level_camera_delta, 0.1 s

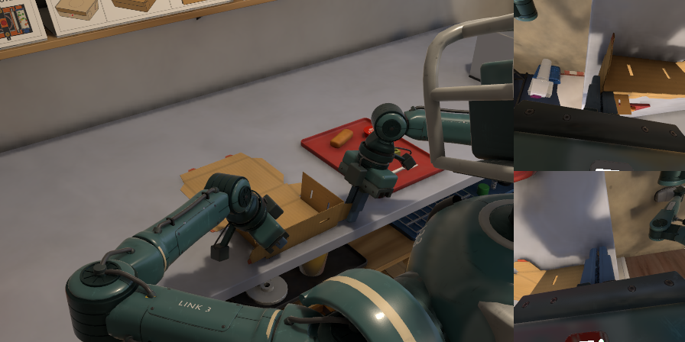R 192 768 1014, -29 95 -14, 56 5 -83, 3. L 43 748 909, 42 80 42, -55 -14 82, 1. Base. Camera 789, 0 55 84, 100 0 0

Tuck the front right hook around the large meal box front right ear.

R506503503497501496497 L495504496500501501499 B500500500
